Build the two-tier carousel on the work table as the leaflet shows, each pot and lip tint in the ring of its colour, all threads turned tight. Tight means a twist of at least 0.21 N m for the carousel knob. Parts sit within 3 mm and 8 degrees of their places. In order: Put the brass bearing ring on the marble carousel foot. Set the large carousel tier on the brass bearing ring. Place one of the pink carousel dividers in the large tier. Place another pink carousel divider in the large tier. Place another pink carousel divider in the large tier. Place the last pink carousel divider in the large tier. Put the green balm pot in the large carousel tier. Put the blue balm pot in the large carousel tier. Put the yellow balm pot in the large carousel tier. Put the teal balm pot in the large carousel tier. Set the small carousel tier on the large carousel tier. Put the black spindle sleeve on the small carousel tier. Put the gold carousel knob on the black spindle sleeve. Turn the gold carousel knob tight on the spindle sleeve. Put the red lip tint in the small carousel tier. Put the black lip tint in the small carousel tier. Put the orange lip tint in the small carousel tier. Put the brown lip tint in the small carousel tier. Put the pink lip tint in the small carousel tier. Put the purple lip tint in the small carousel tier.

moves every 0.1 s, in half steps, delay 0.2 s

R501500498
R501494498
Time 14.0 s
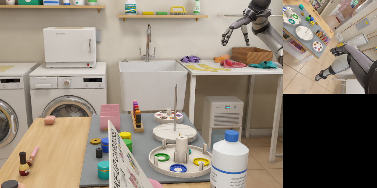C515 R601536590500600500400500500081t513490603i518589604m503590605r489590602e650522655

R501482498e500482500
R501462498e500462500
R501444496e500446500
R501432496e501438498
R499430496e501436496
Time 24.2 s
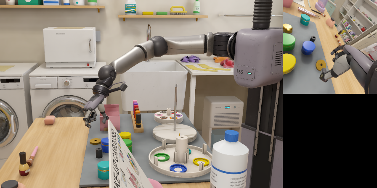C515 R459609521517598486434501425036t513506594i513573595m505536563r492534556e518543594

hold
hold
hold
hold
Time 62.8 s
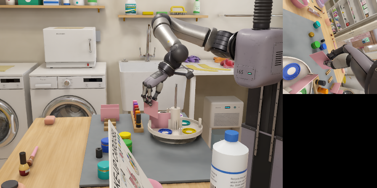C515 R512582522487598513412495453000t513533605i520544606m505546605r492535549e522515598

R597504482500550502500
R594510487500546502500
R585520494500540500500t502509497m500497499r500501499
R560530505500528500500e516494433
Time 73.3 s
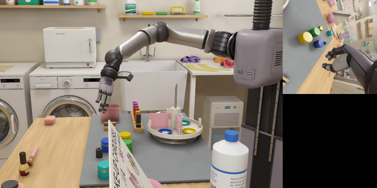C515 R464593530470595497508500400019t512524605i520555605m505555606r492534555e521527606

hold
hold
hold
B500499500
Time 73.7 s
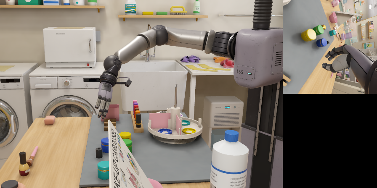C515 R463596530469595497509500400019t512524605i520555605m505555606r492534555e520529605

B496495500
B489486500
B480475500
B473465500
B468458500
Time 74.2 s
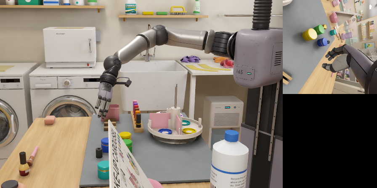C515 R464596534469595497509500400019t512524605i520555605m505555606r492534555e521529612

B464452500
B462450500
B461450500
B463452500
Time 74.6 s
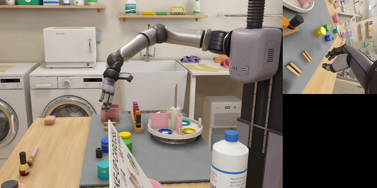C515 R464596558469595497509500400019t512524605i520555605m505555606r492534555e521529637

B466455500
B471462500
B477471500
B485480500
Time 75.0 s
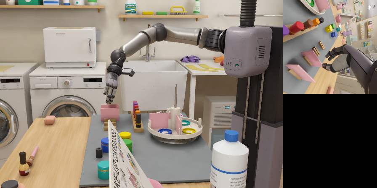C515 R466596584469595497509499400019t512524605i520555605m505555606r492534555e522529661

B493491500
hold
hold
hold
